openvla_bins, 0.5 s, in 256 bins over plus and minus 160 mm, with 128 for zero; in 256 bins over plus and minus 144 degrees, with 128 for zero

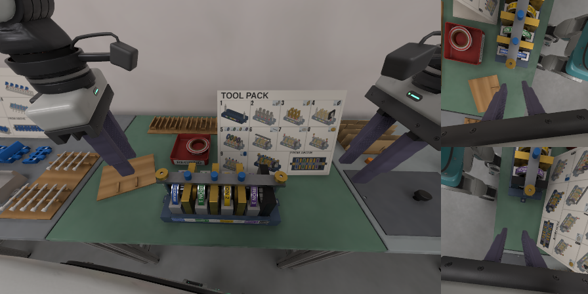R 269 41 295, 0 69 72, 3 -72 69, 36. L -200 31 315, 1 70 72, 32 68 -66, 36. Base. Head 10 46. Camera 478, 0 -70 -72

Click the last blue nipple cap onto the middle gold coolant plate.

128 128 128 128 128 128 71 76 127 121 128 128 128 72 128 128 128 128 128
